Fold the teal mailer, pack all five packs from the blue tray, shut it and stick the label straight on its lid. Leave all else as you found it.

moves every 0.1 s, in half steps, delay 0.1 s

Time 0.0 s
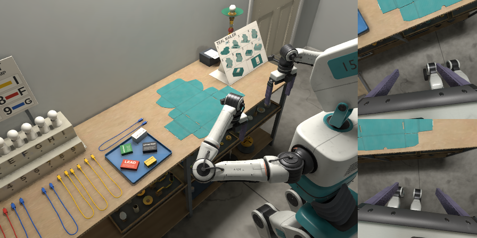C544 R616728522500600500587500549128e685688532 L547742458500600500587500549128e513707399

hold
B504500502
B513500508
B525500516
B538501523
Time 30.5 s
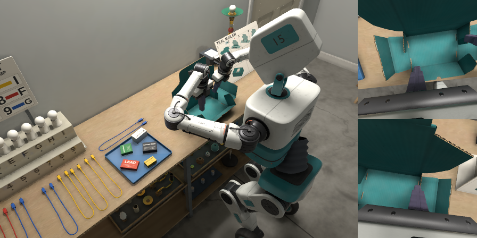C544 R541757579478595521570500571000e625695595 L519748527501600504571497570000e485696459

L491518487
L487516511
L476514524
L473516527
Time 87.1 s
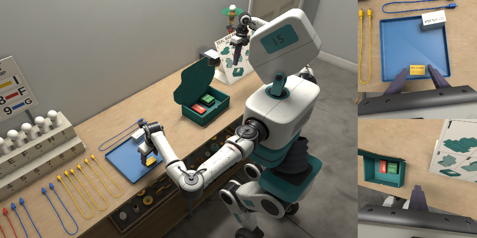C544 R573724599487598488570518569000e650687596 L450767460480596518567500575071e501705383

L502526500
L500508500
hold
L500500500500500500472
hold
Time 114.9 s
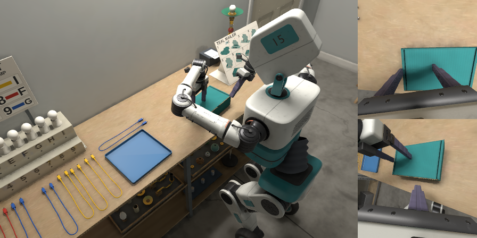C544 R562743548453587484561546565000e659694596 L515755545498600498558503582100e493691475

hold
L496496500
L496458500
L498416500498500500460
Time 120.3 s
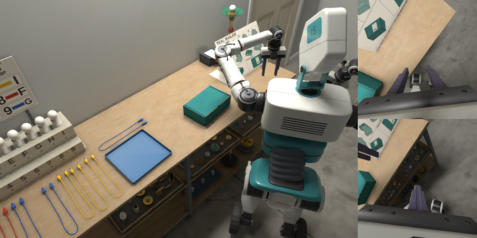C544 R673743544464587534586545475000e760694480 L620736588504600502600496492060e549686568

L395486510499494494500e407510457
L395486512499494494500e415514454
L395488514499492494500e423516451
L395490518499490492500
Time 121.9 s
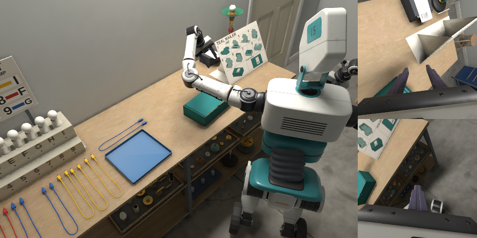C544 R673743544464587534586545475000e760694480 L541731618548586516580450534060e506700537

L477504553503474474500
L481502550503474474500
L483504550503474474500
L485504550503474472500e503504506
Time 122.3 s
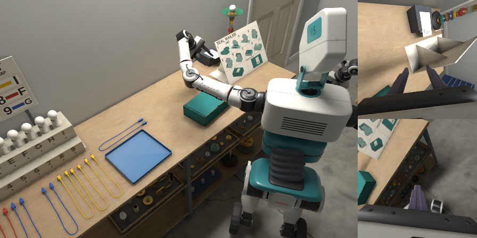C544 R673743544464587534586545475000e760694480 L536732629560575528560435546060e507701539

L487506550501474472500e504506504
L491506547501472474500e500510502
L497506547503472474500e498510496
L498506544503474472500e495514492
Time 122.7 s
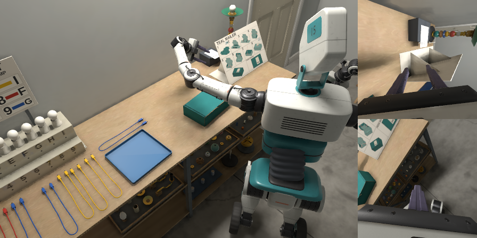C544 R673743544464587534586545475000e760694480 L534733640568561541535424555060e508703541

L502508542503474472500
L508510539501474474500
L512510537501474474500
L515510535503474472500
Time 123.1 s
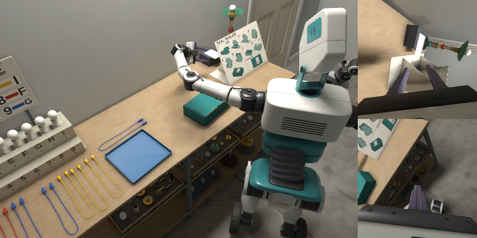C544 R673743544464587534586545475000e760694480 L535735649569546555507419558060e507706539

L519510534503474472500
L521510534503474472500
L525512534503474472500
L523512530501476474500
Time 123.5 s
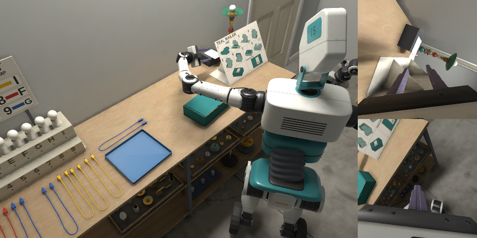C544 R673743544464587534586545475000e760694480 L539737657565530570478419555060e505709536

L519510526502478478500
L512508517501486486500
L505504510501492494500
hold
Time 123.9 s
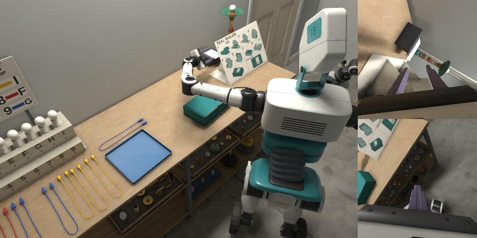C544 R673743544464587534586545475000e760694480 L543739661559520578460423550060e504711535

hold
hold
hold
L509530511
L518554522
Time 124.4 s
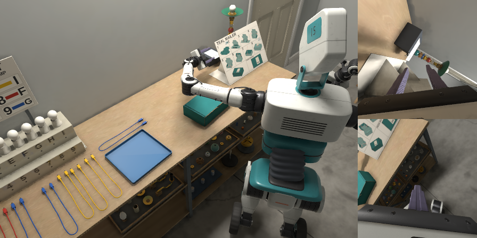C544 R673743544464587534586545475000e760694480 L543739662558520579459423549060e504711535

L527550531
L526526536
L528514537
L530510539
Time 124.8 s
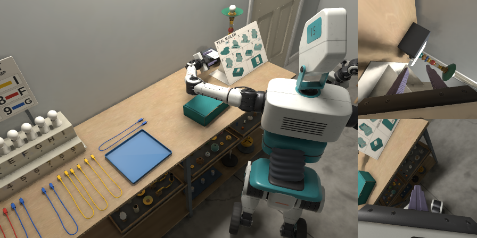C544 R673743544464587534586545475000e760694480 L548749669559520579460423549060e510716542

L528508537
L523508530
L512504517
hold
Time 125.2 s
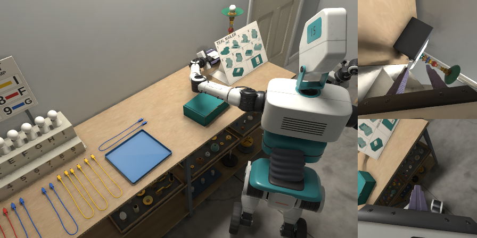C544 R673743544464587534586545475000e760694480 L554750676559520579460423550060e517719549

L500500500
L500500500500500498460
L500500500500500498460
L500500500500500500460
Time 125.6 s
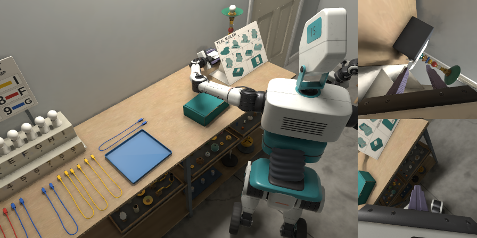C544 R673743544464587534586545475000e760694480 L554750676559519579459423550060e518720550

hold
L500500500500500500460
L491500509500496500473
hold
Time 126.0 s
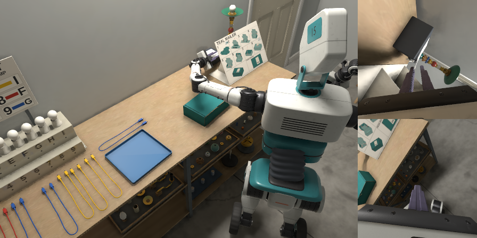C544 R673743544464587534586545475000e760694480 L554750676558520579459423549020e517720550

hold
hold
hold
hold
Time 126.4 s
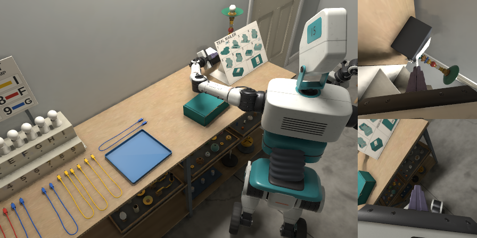C544 R673743544464587534586545475000e760694480 L554749677558519579458423548000e517720550

hold
L500478498
L498448500e490464499
L494426503
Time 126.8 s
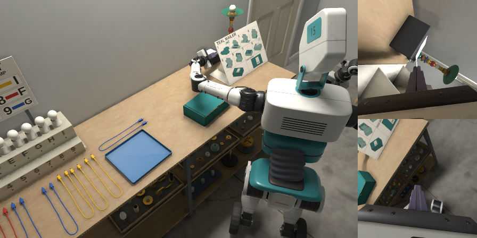C544 R673743545464587534586545475000e760694480 L554746677558519579459423549000e517719550

L492426501
L483434492
L474444478
L464462463500502500500
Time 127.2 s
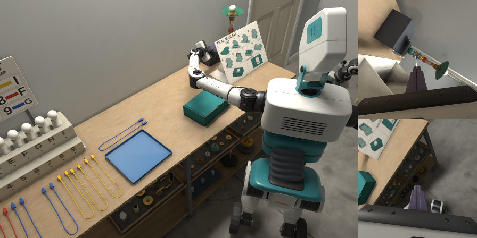C544 R673743544464587534586545475000e760694480 L551731676558520579459423549000e514711548

L464480459
L473490471
L488496485
hold
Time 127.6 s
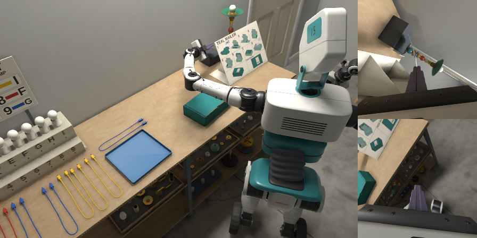C544 R673743544464587534586545475000e760694480 L544727669558520579459423550000e508708541

L500500500
hold
hold
B500500501
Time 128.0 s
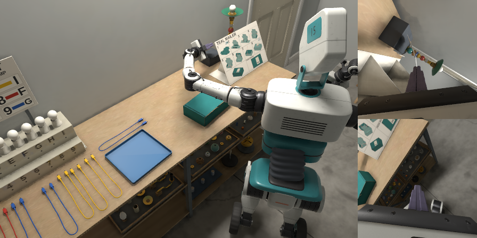C544 R673743544464587534586545475000e760694480 L544727669559520579459424550000e508708541

B499500506
B497500514
B495500525
R498500500 L498498498 B493500535
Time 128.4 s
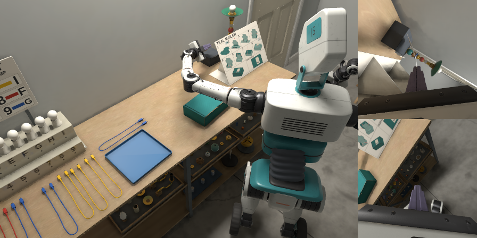C544 R671743545463587533586545478000e759694482 L538727665556520580458424549000e506708538

L496500498 B491500544
B489499553
L498500498 B487499561
B486499567
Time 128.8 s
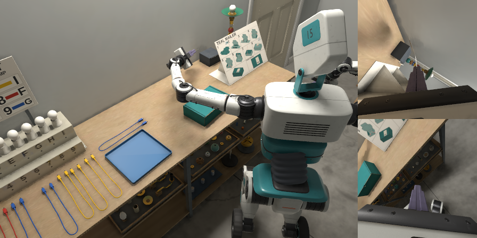C544 R658743547458587527589545490000e755694496 L509727647544520587451424542000e497708518

L498500498 B486499571
R498500500 L500500498500498500500 B485499576
B484499579
B484499580
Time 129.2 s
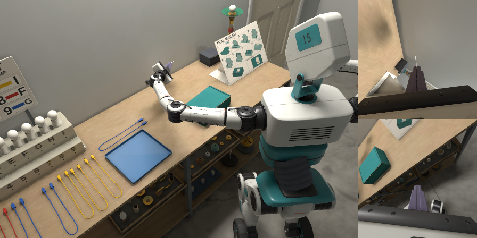C544 R638743546453587517589545510000e744694518 L471727610523520595443424530000e487708483

B484499579
L498500500 B484499578
B485499575
L500500500 B486499571
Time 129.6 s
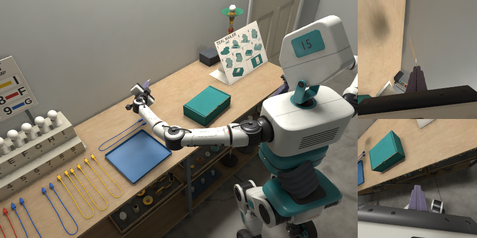C544 R617743540451587506584545531000e727694538 L439727562500520598437424515000e486708442

B487499566
B488499559
L500500502 B489499551
R502500502 B491500542
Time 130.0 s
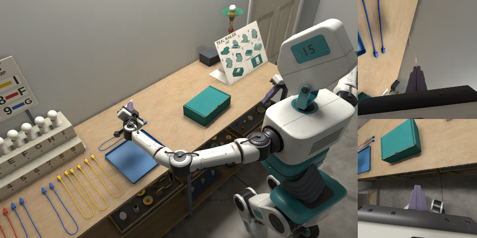C544 R601743531451587496576545547000e709694551 L423727519481520596436424503000e492708409

B493500533
L500500502 B496500523
L502500504 B498500513
R502500500 L501500506
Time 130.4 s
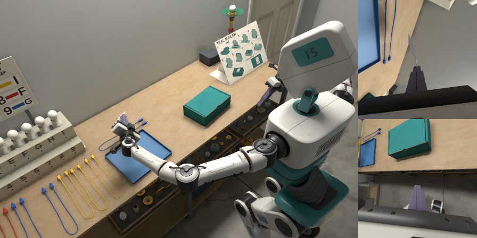C544 R595743526451587492572545553000e699694556 L418726499472520594436424497000e498708393

hold
L500500502500502500500
hold
L500500500
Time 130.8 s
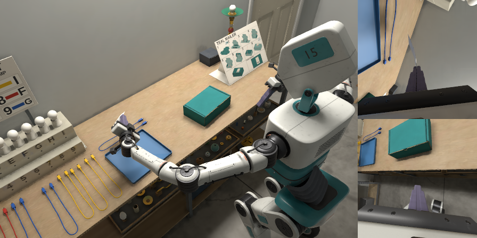C544 R595743526451587492571545553000e699694557 L418727499473520594436424497000e498708392

hold
hold
R480498518502498500500 L542500516502508500500
R457496536504498502500 L584500532504516500500
R450498545504498502500 L598500537504518500500
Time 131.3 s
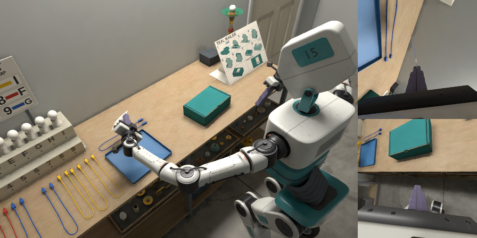C544 R592742529451587492571545554000e697694557 L424726501477519595435424499000e498708391

R450498543504498502500 L600500536504520500500
R450496543504498502500 L600500536504520500500
R450496545506498501500 L598500537504520500500
R450496545506498501500e460490506 L598500537502520500500
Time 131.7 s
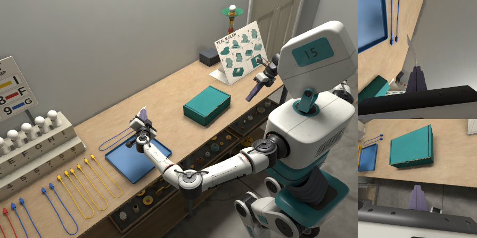C544 R581742538450587494570544557000e688694560 L446727509490516598436424506000e500708386

R450496543504498502500 L598498539502520500500
R450494543504498504500 L598498537504520500500
R452496543506498503500 L600500536504520500500e495496507
R450496543 L600500536504520500500
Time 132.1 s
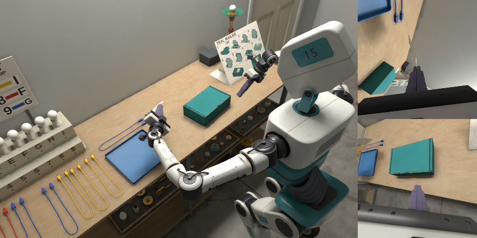C544 R570741548450586496568543560000e679693561 L467726517504514599437423513000e501709385

R450496543504500502500 L598498539504520500500
R450496543506498501500 L598502539504520498500
R450494545506498503500 L598500537504520498500
R450494545506498503500 L600500536504520500500
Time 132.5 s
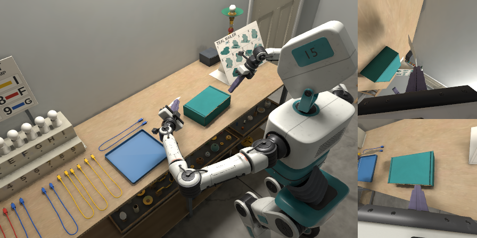C544 R559740557449586498567541563000e669693562 L489726525519511598439423520000e500709388

R450496543 L598500537504520500500
R450496543504498502500 L598500537504520500500
R452496543506498501500 L596500539504518500500
R452496543506498503500 L593506547502514500500e489510551
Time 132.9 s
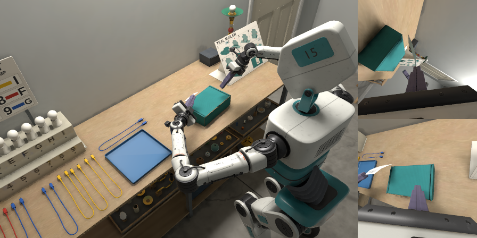C544 R549739567448586499565540565000e659694561 L510726534533508594442423527000e498712395

R450496543506498503500 L588512556502510500500e490514559
R454496543 L574516561e492518565
R457496536504500502500 L562520556500502500500
R472496525504500502500 L538512538
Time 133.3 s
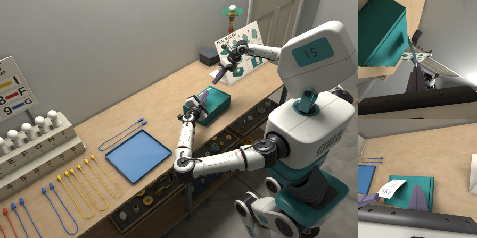C544 R538738576448585501564538567000e647694558 L528729546538507592444423529000e496716407

R485498514504500502500 L518506520
hold
hold
L500500500
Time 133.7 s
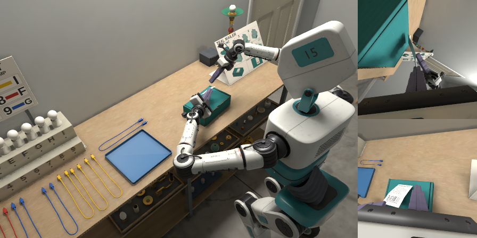C544 R535738579447585503563537568000e642694556 L532730550538507592444423529000e496718414

L500500500
R498500498 L500502500
R484504485 L500516500
R471508471 L504532500502498500500
R464512463 L511538493
